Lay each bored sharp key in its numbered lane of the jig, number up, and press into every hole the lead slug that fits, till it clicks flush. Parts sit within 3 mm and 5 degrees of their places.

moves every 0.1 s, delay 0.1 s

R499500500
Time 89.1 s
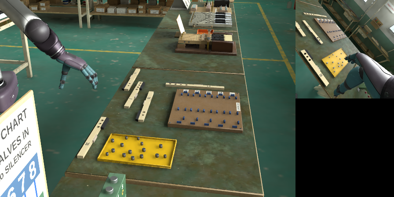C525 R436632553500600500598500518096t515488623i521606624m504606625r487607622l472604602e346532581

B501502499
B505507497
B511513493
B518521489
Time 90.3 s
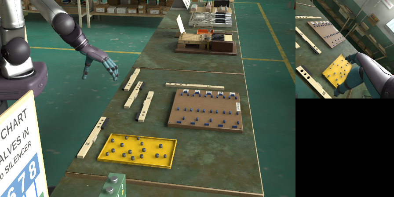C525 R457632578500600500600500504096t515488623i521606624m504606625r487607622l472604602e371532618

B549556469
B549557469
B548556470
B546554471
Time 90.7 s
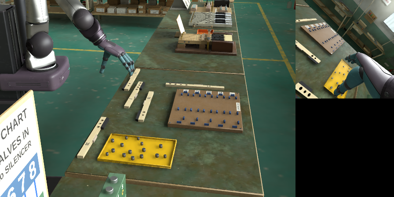C525 R470632591500600500600500496096t515488623i521606624m504606625r487607622l472604602e385532635

B544552472
B542549474
R499499499 B539545476
B534540478
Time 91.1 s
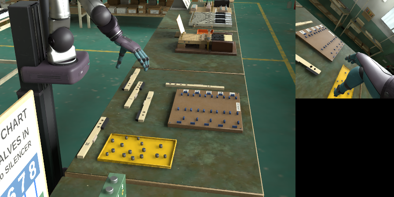C525 R485632604500600500599500489096t515488623i521606624m504606625r487607622l472604602e404532654

B529535481
B524529484
B519522488
B513515491
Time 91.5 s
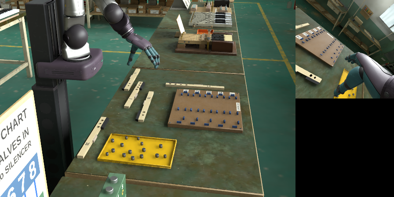C525 R495632611500600500599500483096t515488623i521606624m504606625r487607622l472604602e418532667

B507509495
hold
hold
hold
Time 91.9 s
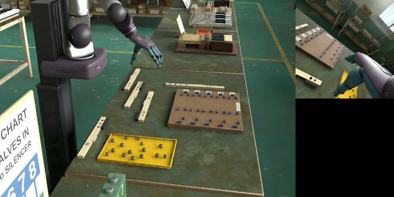C525 R497632612500600500598500482096t515488623i521606624m504606625r487607622l472604602e422532670

hold
hold
hold
hold
hold
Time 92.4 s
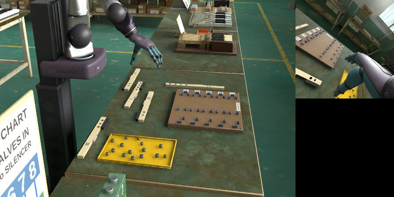C525 R497632612500600500598500482096t515488623i521606624m504606625r487607622l472604602e422532670

Rr500499500
Ri501500500m501500500r500482501l500495503
Ri502500500r501452490l503467506
Ri502500500m502500500r502438461l507440489
Rr502457449l507443460
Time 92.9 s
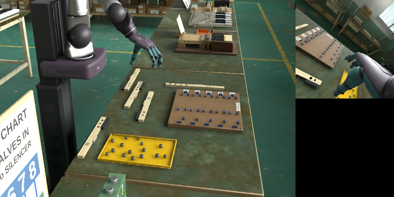C525 R497632612500600500598500482096t515488623i522605624m505606625r488571618l474582609e422532670

Rr501483462l502471455
Rr501498481l500496471
Rl500501489
R499500501t500504501i500494501m500495500r500500495l501500495
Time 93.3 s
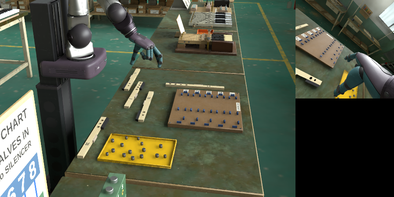C525 R497632612500600500598500482096t515488623i523606624m506606625r490540569l478539563e422532670

R499505505500503500500t500512501i500485501m500488500
R500512511500506500500i501486501m500488500r500500499l501500499
R500522520500511500500t500513500i501489500m500488500
R500530527500516500500t500512500i500489500m500488500
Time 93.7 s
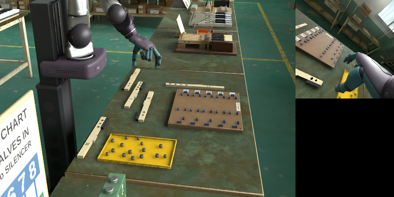C525 R497634614500600500598500478079t515499624i524591626m506595625r490540566l479539560e422532670

R500537534500520500500t500513500i500489500m500488500
R500541537500522500500t500502500i500501500m500497500
R500543538500519500500t500507500i500499500m500498500r500500499l500500499
R500542538500516500500t500502500i500497500m500496500r500501500l500501500
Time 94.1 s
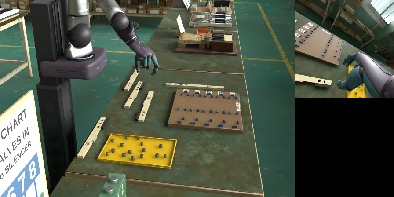C525 R498646625500600500590501457059t515510624i524584626m506584625r490540566l479539560e422532671

R500538533499509500500t500504500i500496500r500501500l500501500
R499530527499502500500t500502500i500499500m500499500r500500501l500500501e521503487
R499524521499495500500t500512499i499495499m500495499r500500498l500500499e516504481
R500521518500491500500t499500500i500499500m500499500r500499500l500499500e514504478
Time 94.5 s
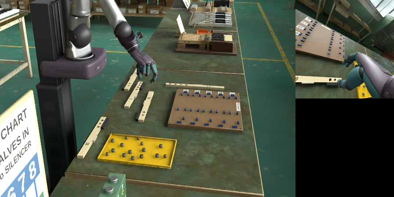C525 R498659636499600499586500448051t515514624i524580626m506580625r490540566l479539560e429533668

R500523520501488500500t500507499i500494499m500494499r500500499l500500499e516507473
R501529526501484499500t500496500i500501500m500501500r500500501l500500501e523511465
R500536532501481499500i500501500e531516457
R500542536501478499500e541524451
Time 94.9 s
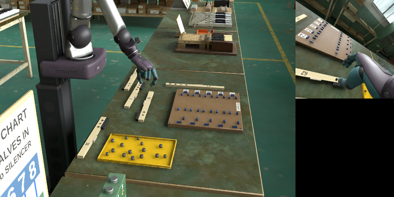C525 R498667643500600500592500462043t515519624i523576625m506577625r490540566l478539559e434535660

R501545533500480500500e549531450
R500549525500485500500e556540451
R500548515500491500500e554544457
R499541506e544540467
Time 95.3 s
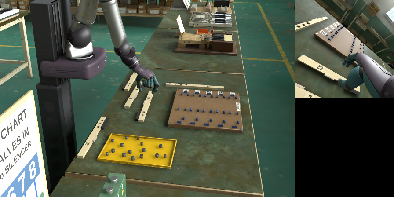C525 R498685654500600500599500483047t515516624i523578625m506579625r490540566l478539560e455548640

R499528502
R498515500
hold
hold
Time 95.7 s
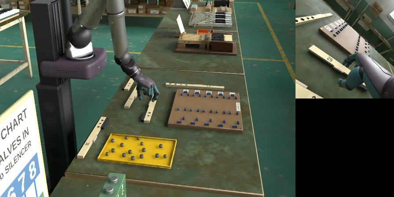C525 R498692655500600500599500485047t515516624i523578625m506579625r490540566l478539560e462555635

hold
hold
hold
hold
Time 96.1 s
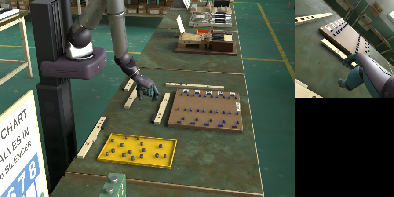C525 R498693655500600500599500484047t515516624i523578625m506579625r490540566l478539560e463556635

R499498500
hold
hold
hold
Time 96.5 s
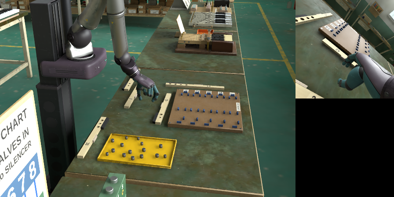C525 R498692655500600500599500484047t515516624i523578625m506579625r490540566l478539560e462555635

R503494499
R510489497
R525488492500502500500
R539492488500503500500
R548498485500504500500
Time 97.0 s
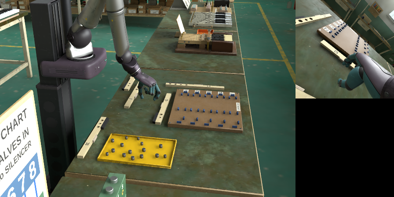C525 R501690654500600500599500484047t515516624i523578625m506579625r490540566l478539560e460553638

R548503486500503500500
R535508490500503499500
R521512494
R507510497
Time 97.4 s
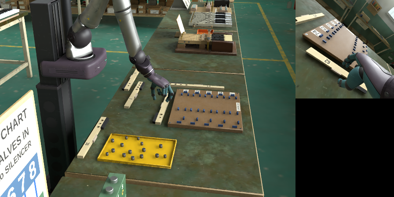C525 R518691649500600500598500480047t515516624i523578625m506579625r490540566l478539560e466556640

hold
R499502499500500500500
hold
hold
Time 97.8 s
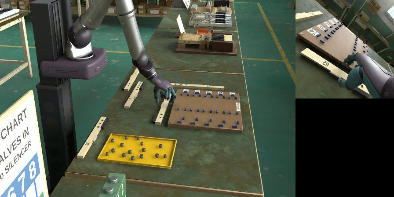C525 R519693648500600500598500479047t515516624i523578625m506579625r490540566l478539560e468557639

hold
R499504500
R499509501
R499514501
R499516501
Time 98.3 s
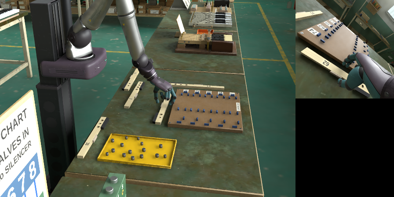C525 R519694648500600500598500479047t515516624i523578625m506579625r490540566l478539560e469558639

R499515500
R499514500
R499512500m501504502
Rm501506503
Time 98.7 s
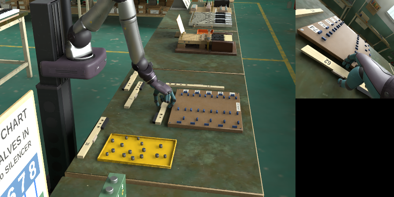C525 R519698649502600499598498479045t515516624i523577625m506573623r490540566l478539560e472563637

Rm501507503
Rm500508503
Ri500502500m500509503
Rm500510504
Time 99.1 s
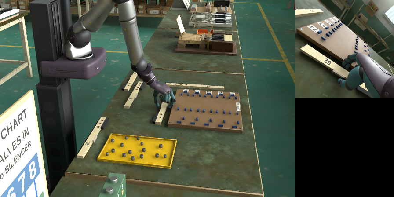C525 R519698649504600499598496479045t515516624i523577625m506573623r490540566l478539560e472563636

R499507501t500505500i500496500m500500502
R498501501m500499502
R498499501i500495500m500498501
R497499501t500504500i500495500m500497501
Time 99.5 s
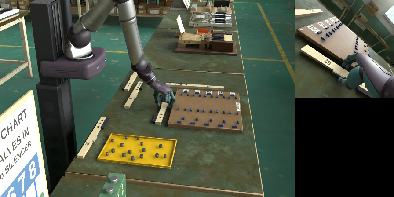C525 R519698649503600499598497479039t515520624i523574625m506573625r490540566l478539560e472563637

Ri500496500m500496500
Rt500503500i500495500m500495500
Rt500503500i500496500m500495500
Rt500503500i500496500m500495500
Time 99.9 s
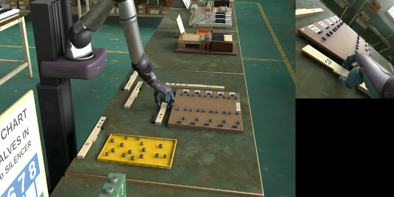C525 R519698649500600500598500479031t515523624i523569625m506569625r490540566l478539560e472562637

Rt500503500i500495500m500495500
Rt500499500i500495500m501500500
Rt500501500i500499500m500499500
Rt501510498i500497499m500496498r500500499l501500499
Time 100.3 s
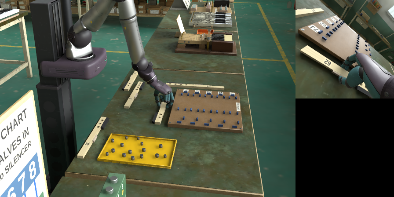C525 R518698649500600500598500479027t515523624i524565626m506566625r490540566l478539560e471562637

Rt502519496i499494498m499492497r500500497l501500497
Rt502524493i499490497m500489496
Rr500500497l501500497
Ri498488496m500488495r500500497l501500498
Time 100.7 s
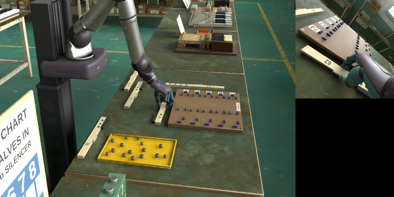C525 R518698649500600500598500479023t515527624i524565625m506565625r490540564l479539557e471561637

R499495500r500500497l500500498
R499487500t501519495i498489497m499489496r500500497l500500498
R504477500t501515496i499493498m499493498r500500497l500500498
R512464498t502518494l500501498
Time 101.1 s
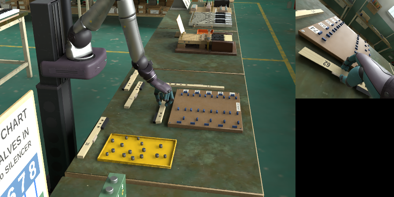C525 R519694649500600500598500479016t514529624i523560624m506561624r490540560l479540554e469558639

R527463496500499500500t503521493i499493498m499491497r500501498l500501498
R543474493500498500500t501508497i500495499m500494498
R557487491500498500500t499489505i501503502m501502503r500500508l500499507
R563495490500498500500t499490506i501502503m501502504
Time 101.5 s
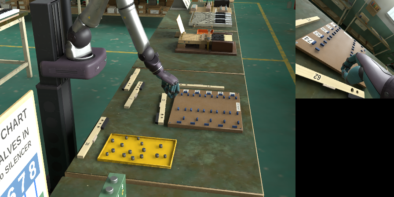C525 R528685647500600500598500480000t516546619i523555623m506553622r490541558l479540553e465552645

R554498491t499493505i501500502m500500503
R533499495t499501502i501497501m500496501
R513499498t500505500i500494500m500495500
Rt500505500m500498500
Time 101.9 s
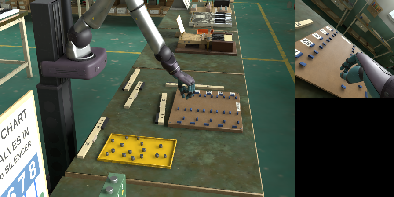C525 R545685645499600500598501482002t515538625i524556626m506553626r490540566l478539560e472556649

Rt501511497i499494498m499495498r500500498l500500499
Rt502517493i498491496m499492496r500500497l501500497
R492501501500499500500t501510495i499497498m500496497l501500498
R481502503500498500500t500493500i500509501m501510500r499500500l501500500
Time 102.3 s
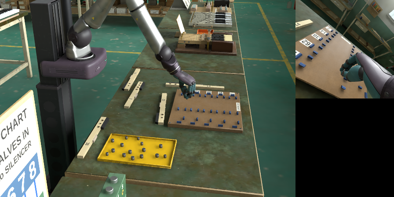C525 R545685645500600500598500482000t515544624i524551625m506550625r490540564l479539558e473557649

R464504505500497499500t500479501i500517501m500520500r500500502l500500502
R449506507500495499500t499476502i501521501m501521501r500500502
R440509508500494500500i500515500m500515501
R438511508500494500500t500492500
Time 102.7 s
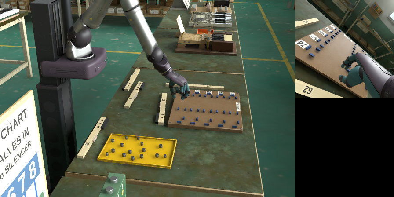C525 R531687647500600500599500487035t515522625i524572626m507572625r490540566l479539559e466555642

R450515507500495500500
R467518505
R484516503
hold
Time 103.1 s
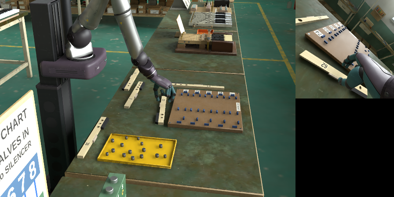C525 R518691649501600500600499491039t515520624i524574626m507574626r490540566l479539560e464556636

hold
R498500500
hold
hold
R499504500501500500500
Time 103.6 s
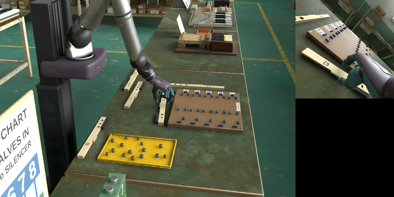C525 R517693649500600500600500491040t515520624i524574626m507574626r490540566l479539560e465558634

R499509500
R499514500
R499516500
R499515500
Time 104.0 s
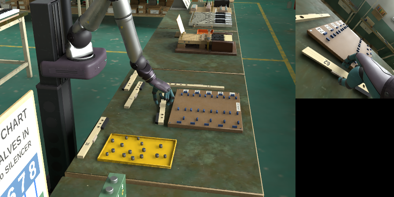C525 R517695649500600501600500491040t515520624i524574626m507574626r490540566l479539560e466560632

R499513500
R499508500
hold
R499505500500500501500
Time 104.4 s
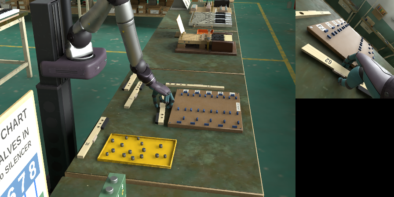C525 R517699649501600501600500491039t515519624i524574626m507574625r490540566l479539560e469564631

hold
Ri500501500m499501500
Rm499502500
R499503500t500506500i500495500m500495500
R500500500t500505500m500496500
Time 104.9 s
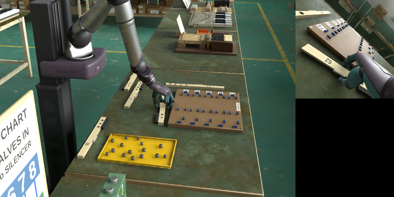C525 R517699649500600501600500491039t515519624i524574625m506573625r490540566l479539560e469564631

R500499501m500495500
R499499501t500505500i500494500m500495500
Rt500504500i500494500
Rt500504500i500494500m500495500
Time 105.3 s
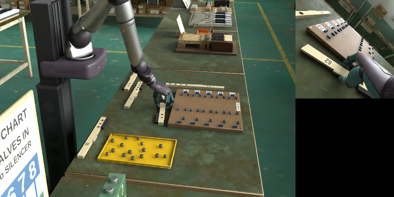C525 R517699649500600501600500491029t515524624i524569626m506568625r490540566l479539560e469564631

Rt500499500i500493500m500501500
Rt501509498i499496499m500496499l500500499
Rt501518495i499493497m500493497r500500497l500500497
Rt502526492i498490496m499489496
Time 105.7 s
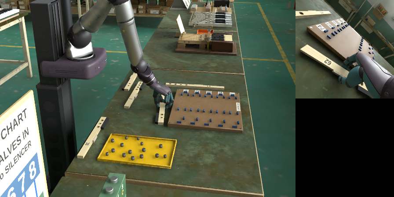C525 R517699649500600501600500491026t515524625i524564626m506566625r490540566l479539559e469563631

Rr500500497
Ri498488497m499489496r500500497l501501498
R499494500l501501498
R499485500i499488496r500500497l501501498
